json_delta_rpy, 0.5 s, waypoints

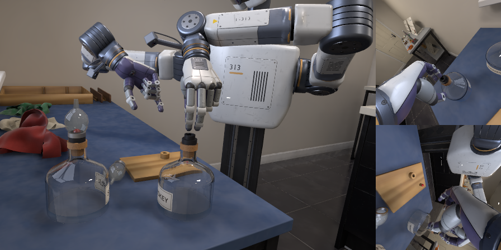R 381 -240 985, 50 52 -69, -80 58 -14, 44, tips 15 6 124, 15 87 125, 6 44 74, -10 40 66, -21 39 59. L 492 -93 988, 3 2 -100, -91 -41 -4, 41, tips 15 -18 124, 24 -75 125, 6 -74 125, -10 -41 60, -22 -40 55. Base. Camera 1057 40 1126, -94 -23 -25, -26 96 7

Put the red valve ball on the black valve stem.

{"right": {"position": {"x": -5.9, "y": -49.8, "z": 0.3}, "rotation": {"roll": -6.2, "pitch": 7.5, "yaw": -1.1}, "thumb": {"thumb_x": -0.1, "thumb_y": -0.2, "thumb_z": 0.0}, "index": {"index_x": 0.0, "index_y": 0.2, "index_z": 0.0}, "middle": {"middle_x": 0.0, "middle_y": 0.5, "middle_z": -0.1}, "ring": {"ring_x": 0.0, "ring_y": 0.0, "ring_z": 0.1}, "little": {"little_x": 0.2, "little_y": 0.2, "little_z": -0.3}}, "left": {"position": {"x": -152.1, "y": -39.6, "z": -70.1}, "rotation": {"roll": -0.8, "pitch": 1.9, "yaw": -36.5}, "thumb": {"thumb_x": 0.0, "thumb_y": 0.6, "thumb_z": 0.0}, "index": {"index_x": -0.2, "index_y": -0.1, "index_z": 0.0}, "middle": {"middle_x": 0.2, "middle_y": -0.2, "middle_z": 0.0}, "ring": {"ring_x": 0.3, "ring_y": 0.6, "ring_z": 5.4}, "little": {"little_x": 0.4, "little_y": 0.9, "little_z": 4.2}}, "base": {"forward": -0.1, "left": -0.1, "turn_left": 0.0}}
